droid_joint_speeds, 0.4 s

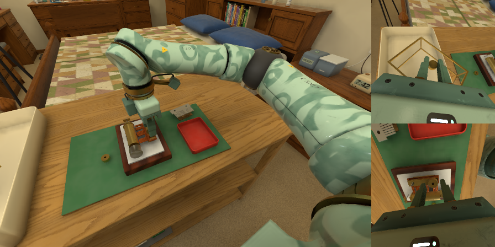R joints 104 29 -81 101 -132 122 118, 521 -109 902, 0 0 -100, -100 -2 0, 35. L joints 64 71 -32 114 -122 66 -8, 609 324 993, 74 -36 -57, -44 -90 0, 21. Torso joints 193. Base. Head -31 45. Camera 204 -42 1227, 60 -37 -71, -52 -86 0

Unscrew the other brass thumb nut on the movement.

[-0.07, 0.00, 0.00, 0.01, -0.04, -0.03, 0.10, 0.68, 0.00, 0.00, 0.00, 0.00, 0.00, 0.00, 0.00, 1.00, 0.000, 0.000, 0.000, 0.000, 0.00, 0.00]
